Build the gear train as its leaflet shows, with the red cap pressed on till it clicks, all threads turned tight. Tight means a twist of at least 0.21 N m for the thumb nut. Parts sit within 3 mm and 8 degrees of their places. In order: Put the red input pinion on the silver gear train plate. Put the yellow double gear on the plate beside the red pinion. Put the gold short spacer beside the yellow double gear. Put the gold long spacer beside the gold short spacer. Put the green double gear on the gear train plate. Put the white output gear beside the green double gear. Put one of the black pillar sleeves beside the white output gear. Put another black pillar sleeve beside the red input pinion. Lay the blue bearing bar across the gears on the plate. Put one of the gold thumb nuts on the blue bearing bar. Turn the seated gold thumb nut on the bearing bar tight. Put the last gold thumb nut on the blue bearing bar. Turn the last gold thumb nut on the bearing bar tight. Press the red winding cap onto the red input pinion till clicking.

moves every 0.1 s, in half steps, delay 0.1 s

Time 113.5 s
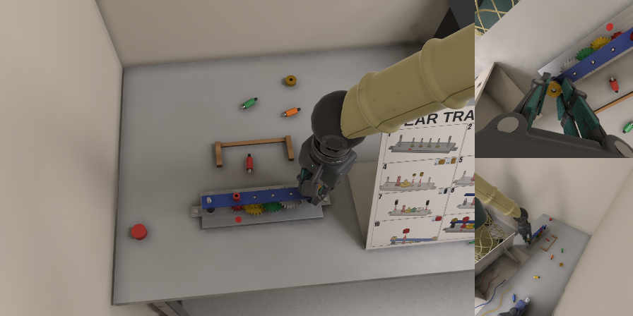C562 R535686332498600498438500578023e601531304

R497498500501614498500
R497498500501604498500e440486447
R497498500501560498500
R499498502502518501500
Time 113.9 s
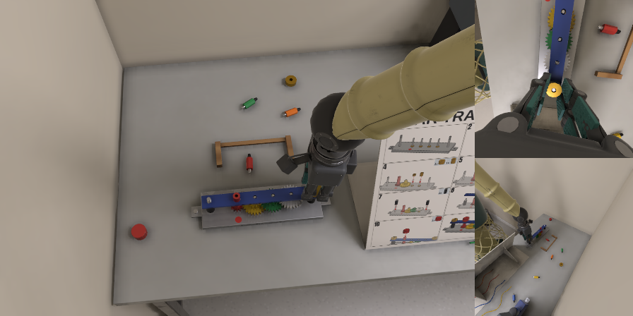C562 R535686332499600500517500599023e587527293

R499498502502502501500
hold
R497498500500498500512
hold
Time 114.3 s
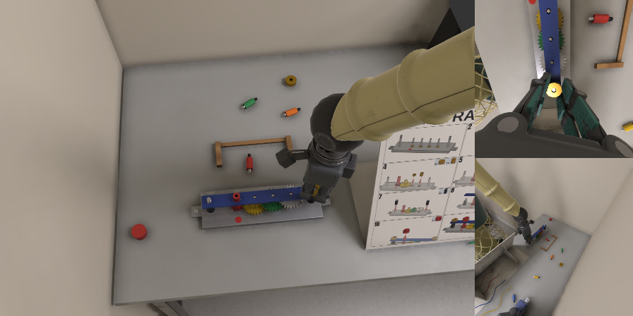C562 R535686332499600500526500597023e585526291

hold
hold
R501500498500488500500
R501500498500446500500
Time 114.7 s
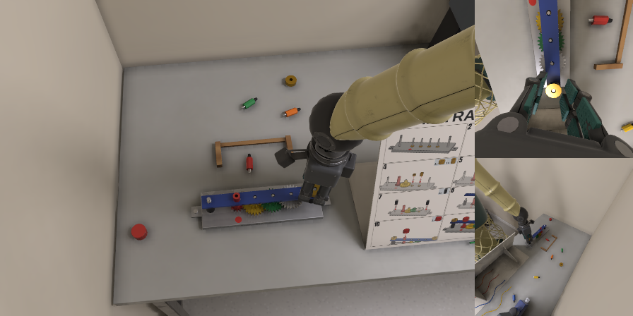C562 R535686332499600500525500597035e586526291

R500500500500404500500
R502500501500388500500e565518557
R502500501500386500500
R500500500500386500500e571530559
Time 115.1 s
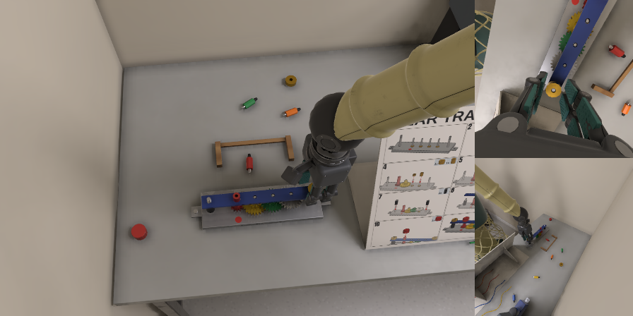C562 R535686332499600500465500594035e595529299

R498500499498386499500
R500500500498388499500e568542556
R502502501499388502500
R502502501499386502500e562546550
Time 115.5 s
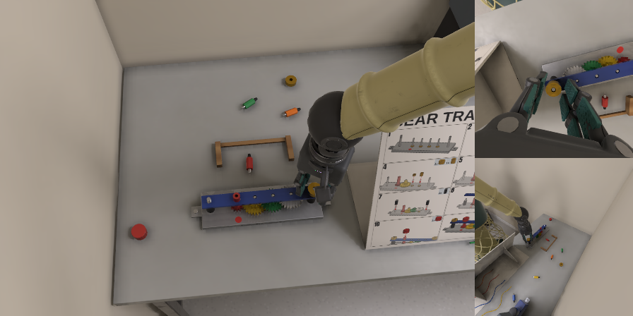C562 R535685332500600499410500543035e610536312

R500500500500386500500e555548547
R498500499500388500500
R498500499498398499500e541544535
R500500500498440499500
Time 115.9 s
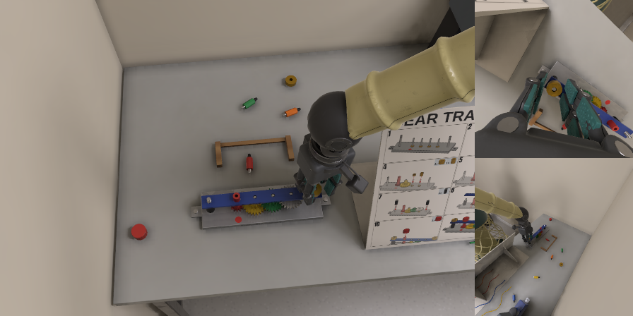C562 R535686332500600499414500450035e622546322

R500500500500480500479
R500500497
hold
R502500501500502500500
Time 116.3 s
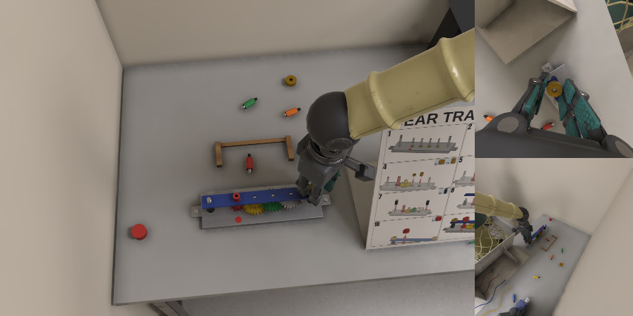C562 R535686332501600499431500428029e625550324

R502500501500512500500
R500500500500554500500e480480484
R500500500500596500500
R500500500501612498500e452454461
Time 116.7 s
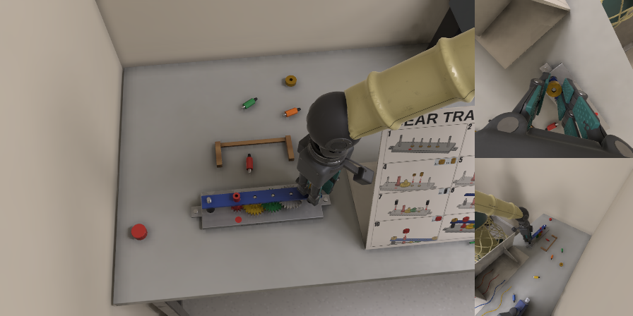C562 R535686332501600499419500441025e624548323

R500500500501616498500
R500500500501616498500e439452451
R500500500501614498500
R500500500501614498500e431458442
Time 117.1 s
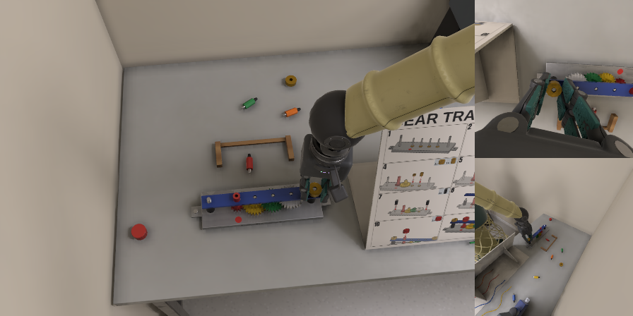C562 R535686332499600498403499524025e613538314

R498500499502614497500e429464441
R498498499502614497500
R498498499501614498500
R498498499501612498500e430478444
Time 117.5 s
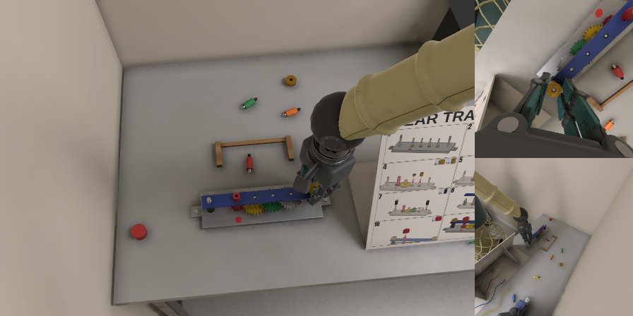C562 R535686332498600499456500590025e598530302

R497498500501602498500
R497498500501560498500
R497498500501518498500
R497498500502502501500
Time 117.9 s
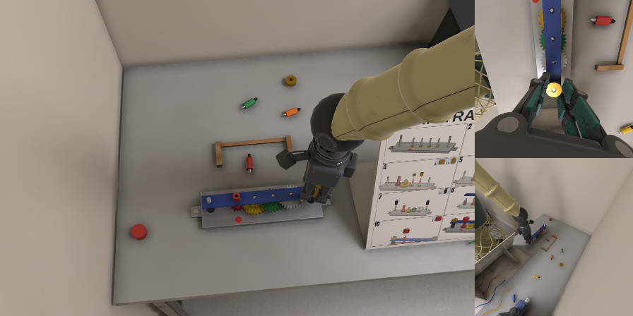C562 R535686332499600500524500597025e586527292

hold
hold
R497498500500498500510
hold
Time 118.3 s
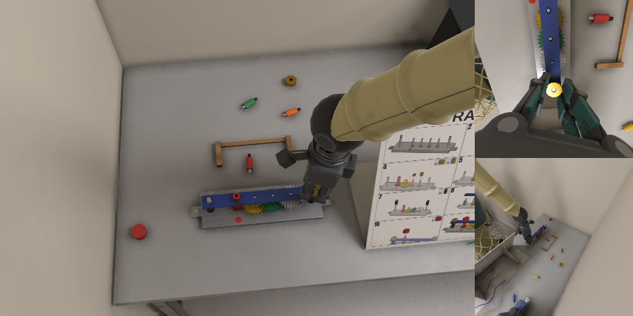C562 R535686332499600500526500597025e585526291

hold
hold
R501500498500488500500
R500500500500446500500
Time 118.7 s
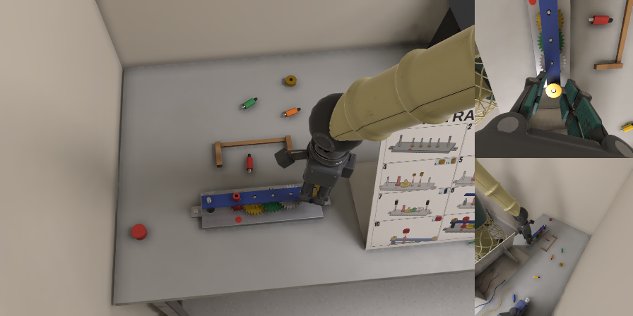C562 R535686332499600500525500597035e585526291

R500500500500406500500e560514550
R502500501500388500500
R502500501499386502500
R501500498498386499500e571532559
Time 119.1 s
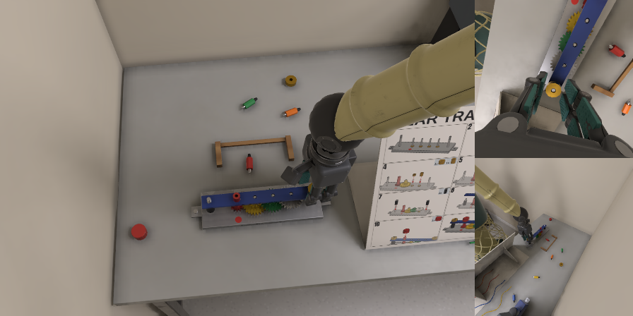C562 R535686332499600500465500594035e595529300

R500500500500386500500
R500502500499386502500e568542556
R500500500498388499500e564546554
R500500500498388499500
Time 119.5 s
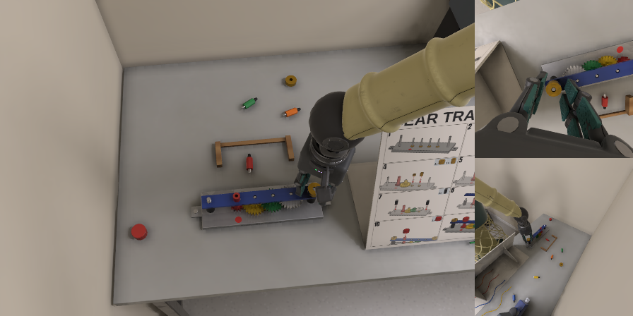C562 R535686332499600499410500543035e611536312

R500502500500386500500e555548547
R500502500499386502500
R500500500499398502500e542544534
R498500499500440500500
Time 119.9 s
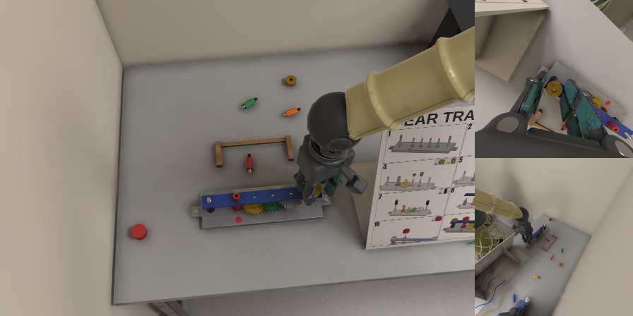C562 R535686332501600499414500449035e623547323

R498500499500480500479
hold
hold
hold
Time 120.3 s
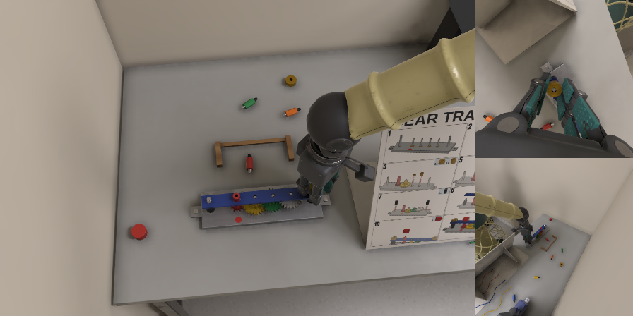C562 R535686332501600499431500428023e626550325

R500500500500512500500
R500500500501554498500e480478484
R500500500501596498500
R500500500501612498500e452454461
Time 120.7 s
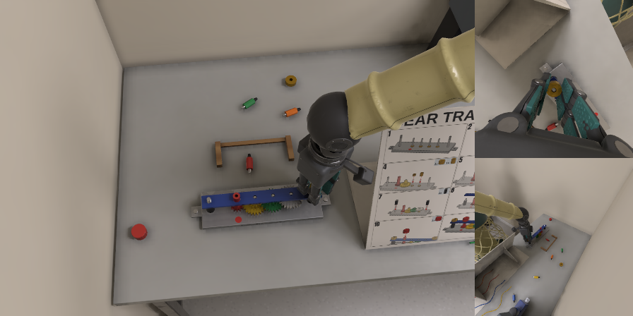C562 R535686332500600499419500441023e624548323

R500500500501614498500
R500500500501616498500e439452451
R500500500501616498500
R500498500501614498500e430456444
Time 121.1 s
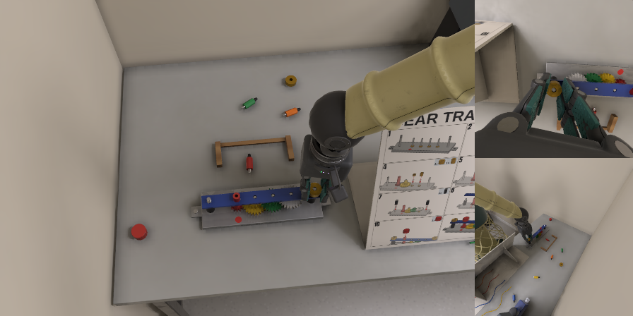C562 R535686332499600498401499513023e613538315

R498498499501612498500e428462443
R498498499501614498500e428468440
R498498499501614498500
R497498500501614498500e428476440
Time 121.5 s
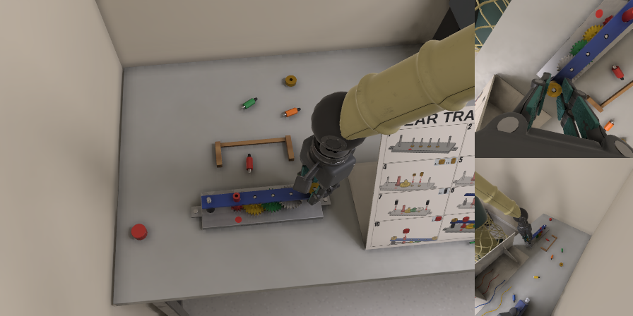C562 R535686332498600499456500590023e599530303

R497498500501602498500
R497498500501560498500
hold
hold
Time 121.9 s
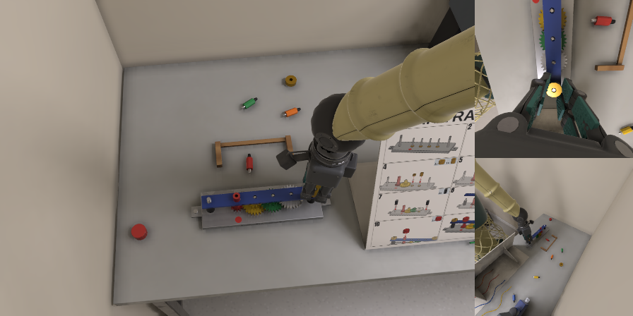C562 R535686332498600500524500597023e587527293

R500500500500500500500
hold
hold
hold
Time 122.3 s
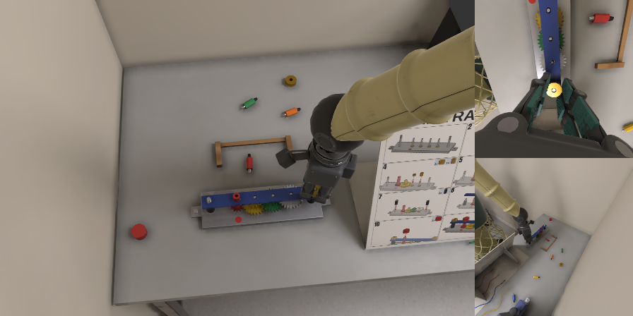C562 R535686332499600500526500597023e586527292

hold
R498500499500498500512
R497498500e493498492
Re490498490
hold
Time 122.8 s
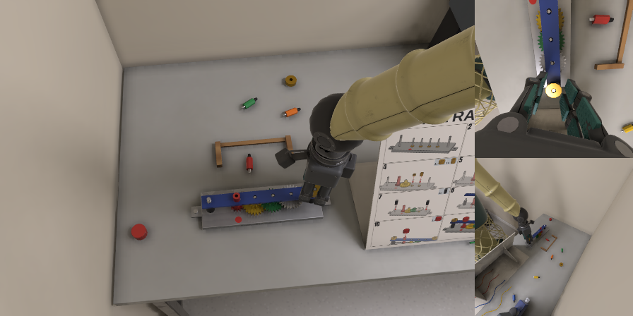C562 R535686332499600500525500597035e585527291

R500498500500482500500
R500500500500446500500
R500500500500418500500
R501500498500400500500
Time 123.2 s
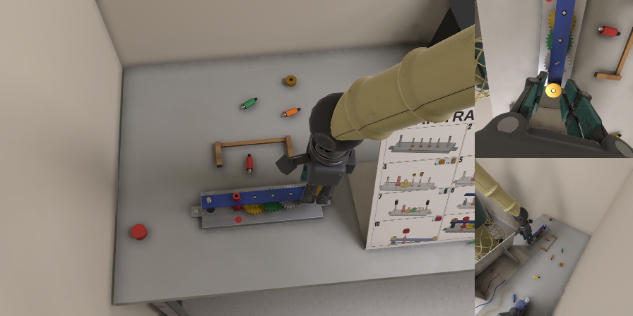C562 R535686332499600500498500600035e587527293

R500500500500390500500
R500500500500388500500e568526559
R502502501500388500500
R502500501497386500500
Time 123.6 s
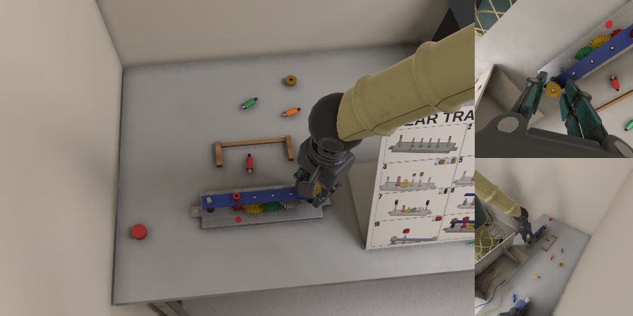C562 R535686332499600500424500565035e600531303

R501500498498386499500e567542557
R500500500500388500500
R500500500499388502500e559546547
R498500499497386500500
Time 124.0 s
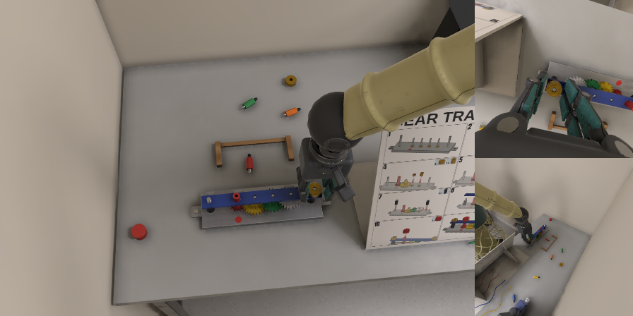C562 R535686332500600499401500484035e614539315

R500502500500392500500e547548540
R500500500500430500500
R498500499500474500479
hold
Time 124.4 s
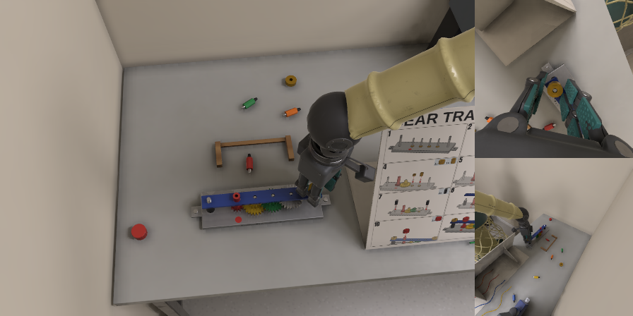C562 R535686332501600499429500429035e624548323

hold
hold
R500500500500506500500
R500500500500544500500
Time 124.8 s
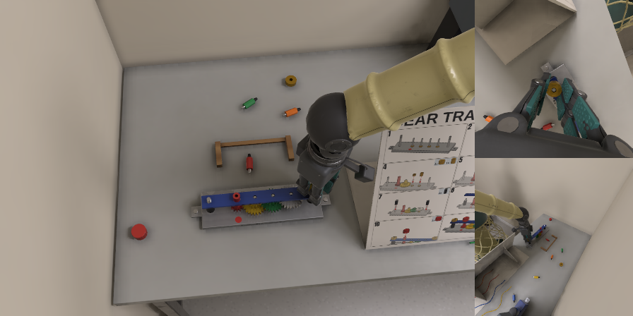C562 R535686332501600499430500428023e624548323

R500500500500590500500e467466471
R500500500500610500500
R500500500501614498500e444454455
R500500500501614498500
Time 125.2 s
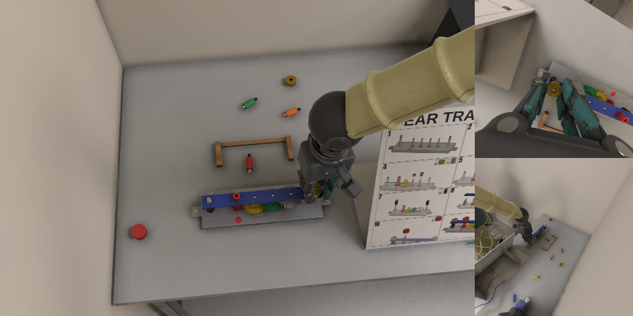C562 R535686332500600498403499476023e618542318

R500500500501614498500e433456446
R500500500502614497500
R498498499502614497500e427464441
R498498499501614498500
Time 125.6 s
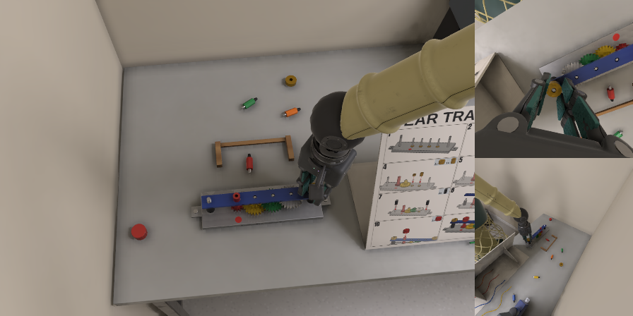C562 R535686332499600499426500568023e604533307

R498498499500614500500
R497498500501614498500e429480441
R497498500501608498500
R497498500501568498500
